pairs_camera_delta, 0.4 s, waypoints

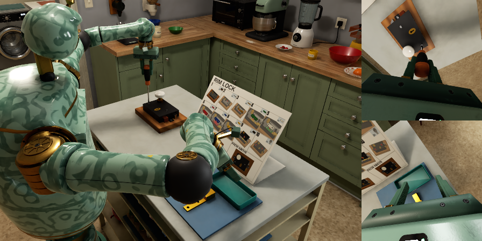R 159 153 955, 56 61 56, 26 51 -82, 70. L -162 -234 1465, 0 86 51, -99 -8 13, 28. Base. Camera 797, 0 -86 -52

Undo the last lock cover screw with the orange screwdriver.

R: position x=+0 y=+1 z=+1 | L: position x=-2 y=+2 z=+4 rotation rx=+0.2 ry=-46.8 rz=-27.9 grip=-28 | base forward=+0 left=+0 turn_left=+0.0
